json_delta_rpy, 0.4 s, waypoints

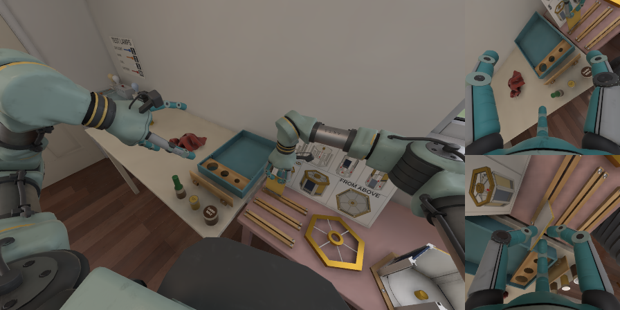R 545 -16 132, 4 -1 -100, -95 32 -4, 18, tips 0 -18 146, 14 9 145, -14 8 146. L 381 279 373, 66 -31 -68, -54 -83 -15, 142, tips 0 82 147, 71 -41 147, -71 -41 147. Base. Camera 105 28 608, 71 23 -66, 31 -95 0

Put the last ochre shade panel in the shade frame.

{"right": {"position": {"x": 0.6, "y": -0.5, "z": -13.0}, "rotation": {"roll": -0.4, "pitch": -0.1, "yaw": 0.7}, "grip": 0.06, "thumb": {"thumb_x": 0.0, "thumb_y": 6.0, "thumb_z": 0.7}, "index": {"index_x": -3.0, "index_y": -2.1, "index_z": 0.8}, "middle": {"middle_x": 5.1, "middle_y": -3.4, "middle_z": 0.9}}, "left": {"position": {"x": 0.0, "y": 0.4, "z": 0.0}, "rotation": {"roll": 0.0, "pitch": -0.1, "yaw": 0.0}}, "base": {"forward": -0.2, "left": -0.2, "turn_left": 0.0}}
